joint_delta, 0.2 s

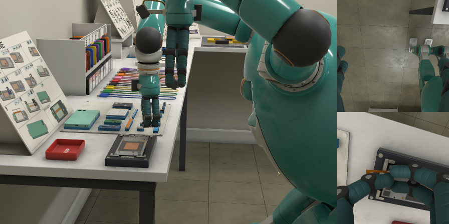R joints 135 40 -96 108 -76 71 163, 422 20 813, -1 0 -100, -32 95 0, 0, tips 0 -8 129, 12 4 130, -12 4 130. L joints 133 117 -64 122 -55 115 -47, 321 382 1038, 0 0 -100, 0 -100 0, 126, tips 0 75 145, 12 -74 147, -12 -74 147. Torso joints 339. Base. Camera 250 1468 1251, 8 -96 -26, -100 -9 2

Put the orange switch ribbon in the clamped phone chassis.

R501427510427506505516501t500501499i500499499m500500499 L500500501500501500501500 B500500500
